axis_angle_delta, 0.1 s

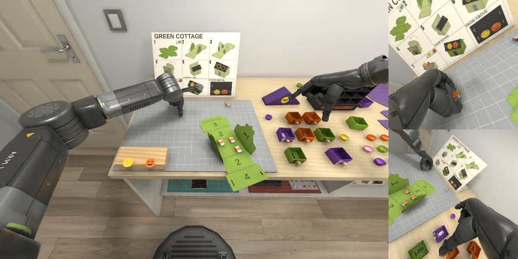R 473 -366 181, -7 13 -99, 87 50 0, 72, tips 15 -12 123, 15 106 124, 6 44 75, -10 40 66, -21 39 60. L 636 61 23, 0 -7 -100, -100 -5 0, 27, tips 15 -17 124, 15 -76 125, 7 -43 74, -10 -41 66, -21 -39 59. Base. Head 0 45. Camera 109 -2 493, 65 0 -76, 0 -100 0

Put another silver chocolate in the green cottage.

right position: 0.0 0.0 0.0; gripper: 7.2; thumb: 0.0 0.0 0.1; index: 0.0 0.0 0.0; middle: 0.0 0.0 0.0; ring: 0.0 0.0 0.0; little: 0.0 0.0 0.0
left position: 0.0 0.0 0.0; gripper: 2.0; thumb: 0.0 -0.6 0.0; index: -0.1 0.5 0.0; middle: 0.0 0.0 0.0; little: 0.0 0.0 0.0
base: 0.0 0.0 0.0
head: 0.1 0.0
